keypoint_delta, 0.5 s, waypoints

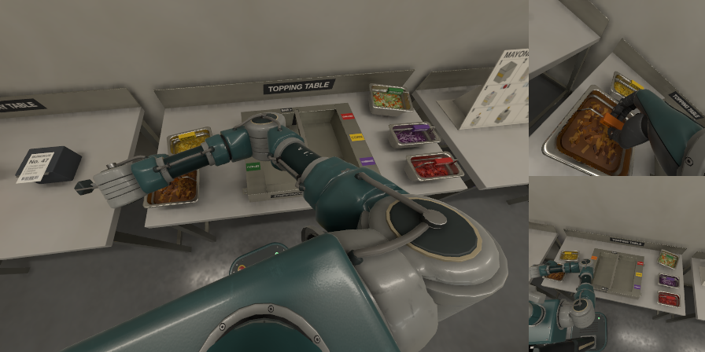R -310 514 245, -1 100 3, -13 -3 99, 13, tips 15 31 124, 24 59 125, 6 59 125, -9 41 58, -21 40 53. Base. Camera 621, 0 90 44, 100 0 0

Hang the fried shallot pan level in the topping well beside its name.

R558409537499500512502501488t503522492i498490496m500490495r499501498l500502498
